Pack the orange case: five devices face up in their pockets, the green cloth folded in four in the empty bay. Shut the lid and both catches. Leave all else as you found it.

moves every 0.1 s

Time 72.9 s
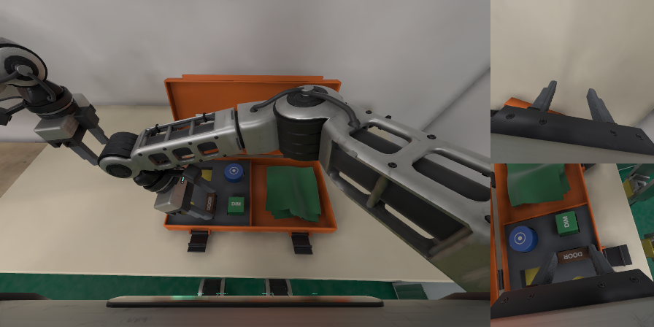C553 R479606297551586499498500400059e521543300 L410589324500600500483500598059e375529261 E500554

hold
hold
R497500500
R497497500500501502500
R497493500
R496491500
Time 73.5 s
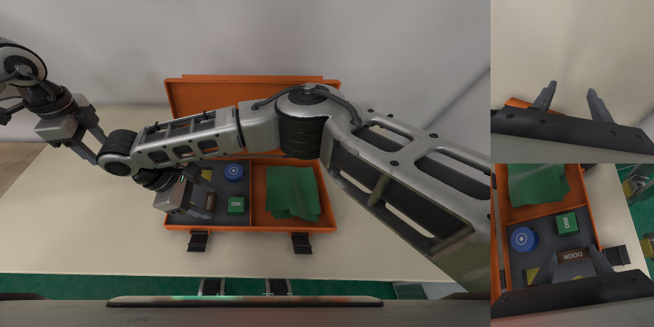C553 R479604297551586499498500400059e522543300 L410589324500600500483500598059e375529261 E500554

R496492500
R497495500
R497497500
hold
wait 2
R496500500
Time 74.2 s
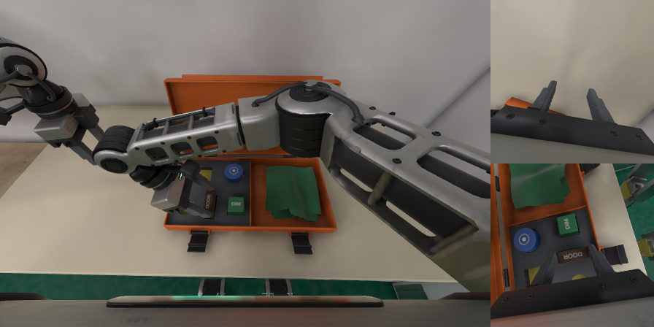C553 R479602297551586499498500400059e522542300 L410589324500600500482500598059e375529261 E500554

R494502500501501502500
R494504500501502503500
R495506500
R495506500
R495506500
